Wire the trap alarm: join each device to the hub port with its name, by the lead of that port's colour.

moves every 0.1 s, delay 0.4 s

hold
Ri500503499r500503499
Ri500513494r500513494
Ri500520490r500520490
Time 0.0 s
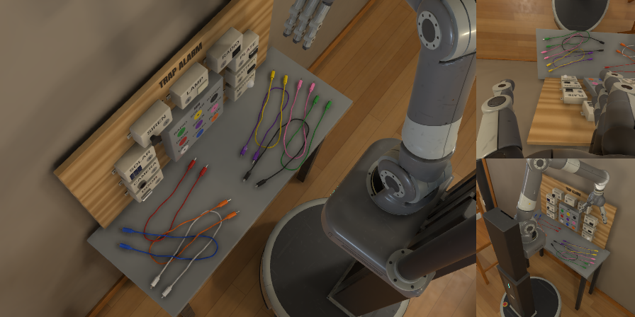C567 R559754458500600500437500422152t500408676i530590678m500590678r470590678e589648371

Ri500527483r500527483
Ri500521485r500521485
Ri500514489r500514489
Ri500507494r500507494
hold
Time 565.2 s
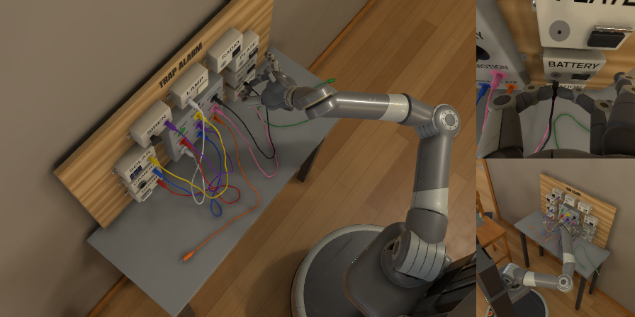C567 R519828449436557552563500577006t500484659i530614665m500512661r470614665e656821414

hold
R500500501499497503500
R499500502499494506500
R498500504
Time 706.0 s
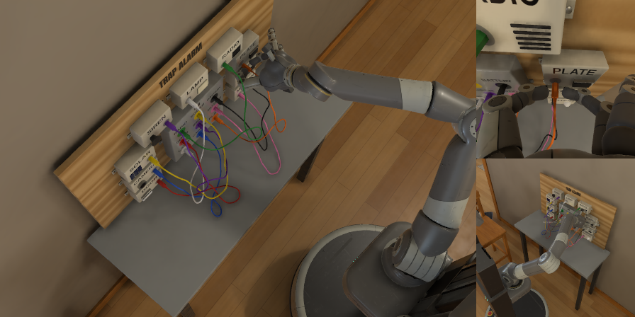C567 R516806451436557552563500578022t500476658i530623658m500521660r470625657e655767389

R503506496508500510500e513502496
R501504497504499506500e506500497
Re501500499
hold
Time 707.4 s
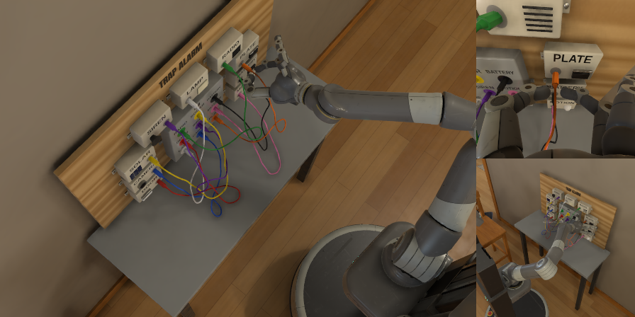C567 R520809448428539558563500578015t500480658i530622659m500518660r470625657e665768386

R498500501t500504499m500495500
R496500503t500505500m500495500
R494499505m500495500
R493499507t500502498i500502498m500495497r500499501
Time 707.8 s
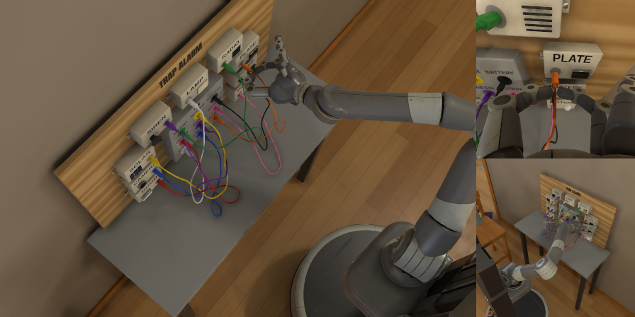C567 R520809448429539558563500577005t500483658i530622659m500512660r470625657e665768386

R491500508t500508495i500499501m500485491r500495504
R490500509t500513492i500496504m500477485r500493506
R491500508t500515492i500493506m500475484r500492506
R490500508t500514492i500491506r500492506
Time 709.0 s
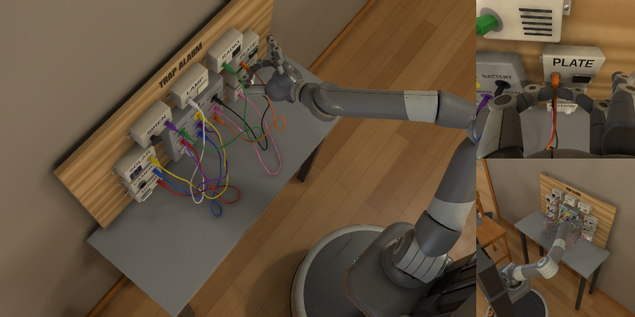C567 R518808450429539558563500577002t500486656i530607670m500511659r470608669e662769388

hold
R498500501t500512493i500502499m500479486r500502499
R499500500t500500499i500512493m500495494r500513493
Rt500486500i500519487m500513499r500521487
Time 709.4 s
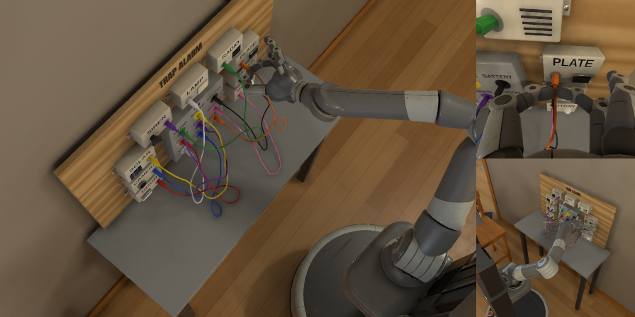C567 R518808450429539558563500577001t500486657i530601674m500510660r470599675e663769388

Rt500481502i500516489m500520500r500521486
R500500499t500481503i500513490m500522502
R503499498t500490502i500510492m500512501r500508493
R510495492m500504500
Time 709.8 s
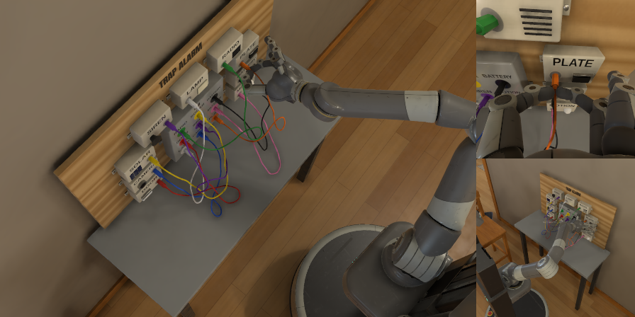C567 R518808450429539558563500577002t500485657i530606671m500510659r470605671e663769387

R518490485t500499500
R528483479499500499500t500500499e525486471
R533478478498500497500r500501499e529486466
R534475482495501494500e528497477
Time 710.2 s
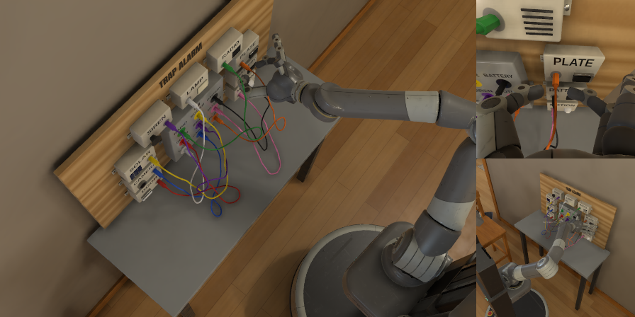C567 R519808449429539558563500577041t500467659i530623658m500531660r470622659e663769387

R534476489493501492500e523505487
R535476490491500490500e520505489
R540474487491498489500e519506490
R543474485491496489500e520508491
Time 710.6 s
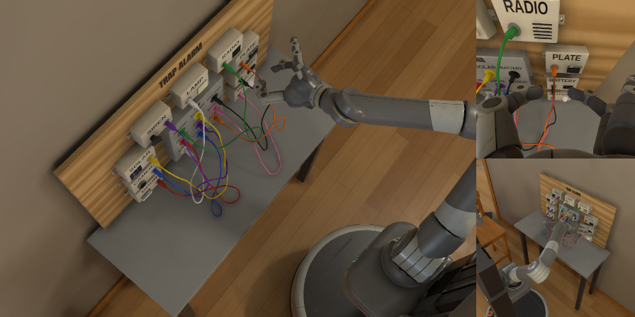C567 R532800440430542558564500577041t500467658i530625657m500531660r470624657e674764376

R543477486492492490500
R537481487493490492500
R529486491495491494500
R519491494497493496500
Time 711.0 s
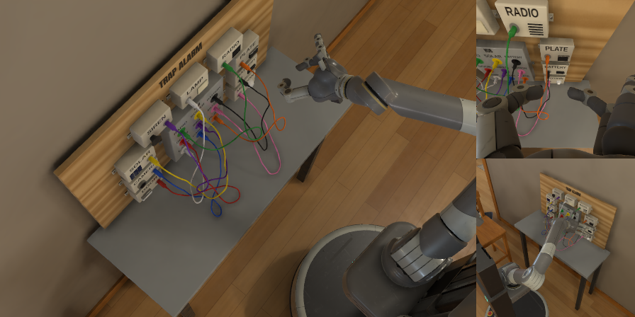C567 R548790435437558552563500577041t500467658i530625657m500531660r470625657e683766371

R509496497
R502498500499499499500
hold
hold
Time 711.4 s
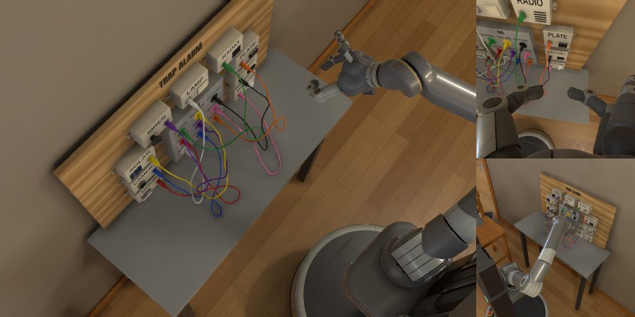C567 R563782430438568539553500585041t500467658i530625657m500531660r470625657e691771369

hold
hold
hold
hold
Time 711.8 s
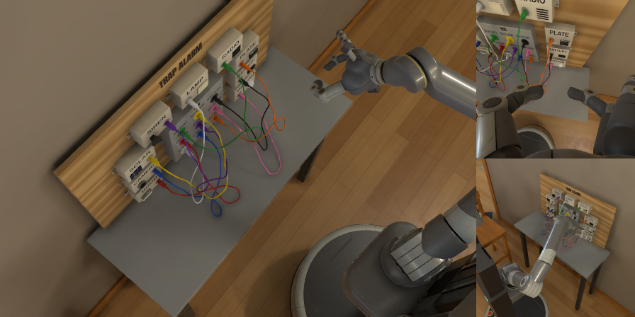C567 R564782429438569537551500586041t500467658i530625657m500531660r470625657e692771369

hold
hold
hold
hold
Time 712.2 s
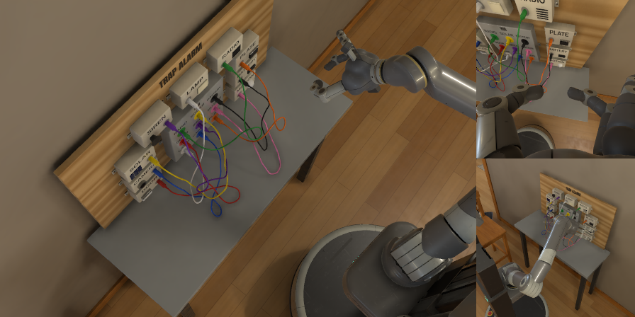C567 R564782429438569537551500586041t500467658i530625657m500531660r470625657e691771369

hold
hold
hold
hold
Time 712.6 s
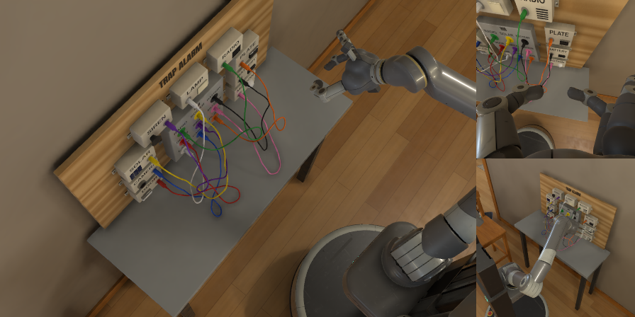C567 R564782429438569537551500586041t500467658i530625657m500531660r470625657e691771369

done
